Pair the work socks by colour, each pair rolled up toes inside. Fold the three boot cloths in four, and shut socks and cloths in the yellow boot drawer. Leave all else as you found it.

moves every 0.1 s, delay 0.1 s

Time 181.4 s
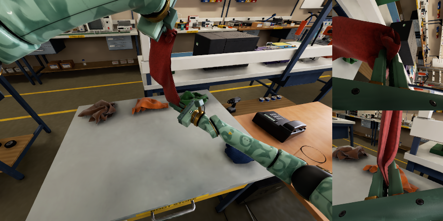C540 R507588371426497567563463569004e597587282 L501514368516542589547417531007e427512294 E497540

R500499499472499525500 L501503489499505496500
R500499499472499525500 L502502489498505496500
R500499499473499525500 L502502490498505496500
R500499499473499525500 L502503490499505496500
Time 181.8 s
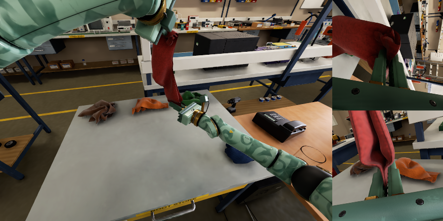C540 R507588371426498567566514574004e597587282 L501515364524543587544415530007e423513294 E497540

R500499500473499525500 L502503490499505496500
R500499500473499525500 L502502490498505496500
R500499499473499525500 L502502489498505496500
R500500499472499525500 L502503489499505497500e490502497
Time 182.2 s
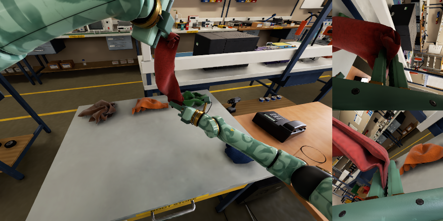C540 R507588371426497567546570555004e597587282 L503517359534543584541413528007e418517293 E497540

R499500499473499524500 L502503489499505497500
R499499499473499525500 L502502490498505496500
R500499500473499525500 L502502490498505496500
R500499500473499525500 L502502490498505496500
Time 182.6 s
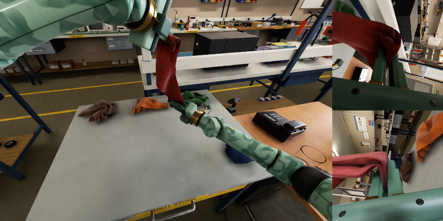C540 R506588371426497567518595524004e597588281 L503518355541543580538412528007e415517293 E497540

R500499499472499525500 L502502489498505496500
R500500499474499523500e491513492 L502502489499505496500
R501500500484500514500
R500500499 L500500497500501499500
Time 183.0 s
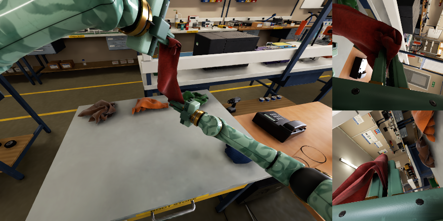C540 R507588371426497567479596480004e595591280 L504520351550542576535410527007e411521292 E497540

hold
hold
hold
hold
hold
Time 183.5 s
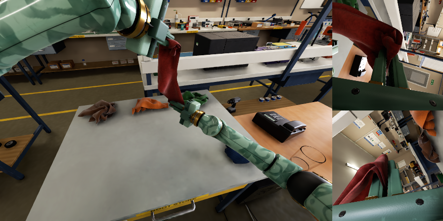C540 R507588371426497567477595479004e595591280 L504520351550542576535410527007e410521292 E497540

hold
L496503497500500499500
L492509495499501498500
L487514492498501497500
L484517490498501497500
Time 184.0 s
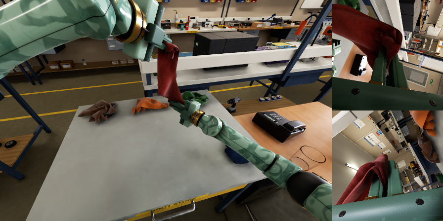C540 R507588371426497567478595479004e595591279 L502523349551542575533410528007e408523291 E497540

L483518490498501497500
L483519490497501497500
L483519490497501497500
L484518490498501497500
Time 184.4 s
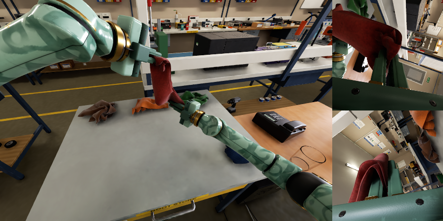C540 R507588371426498567478595479004e595591279 L493532344555542572529409531007e397531286 E497540

L487514492498501497500
L491509494
L496505497
L499502499499500500500
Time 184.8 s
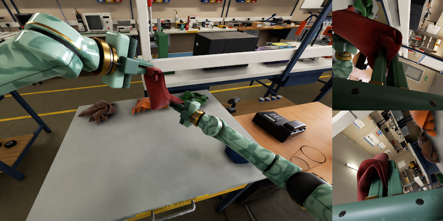C540 R507588371426498567478595479004e595592279 L489536342557542571526409532007e392535283 E497540

hold
hold
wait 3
R500499499498500502500
R499499499494499506500e501498501
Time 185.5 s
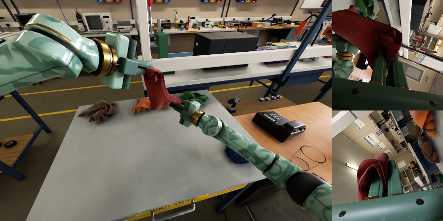C540 R507588371426498567478595479004e595592279 L489537342557543571527410533007e392535283 E497540

R499498499488499512500
R499498498482499517500e502496502
R498498498477498522500e503496503
R499497499473498525500
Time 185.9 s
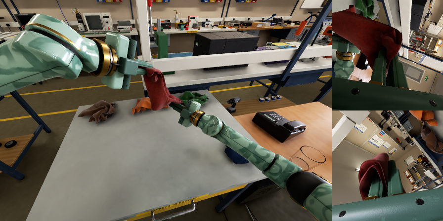C540 R506588371425496566460582459004e595590280 L489537342557543571527410533007e392535283 E497540

R500499499470498527500
R501499500470499527500
R501500500470499526500
R501501501472499524500
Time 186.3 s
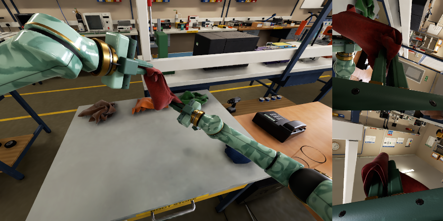C540 R506587371425496566438541433004e596589281 L489537342556543571527410533007e392535283 E497540

R501502501476500520500
R501502500482500515500
R502501500489500509500
R501500500495500504500
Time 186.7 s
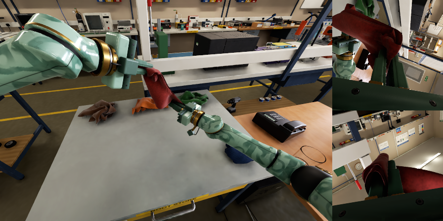C540 R507588371426497567434493426004e597588282 L489537342556543571527410533007e392535283 E497540

L500499499
hold
R500500499
hold
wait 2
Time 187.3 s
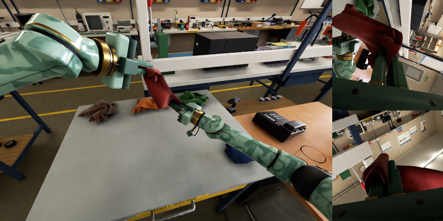C540 R507588371426497567434490426004e597587282 L489537342556543571527410533007e392535283 E497540

R500499499486500513500 L500506494
R500499499472499525500 L500513490
R500500500467499530500 L500516488
R500500500467499530500 L501516489
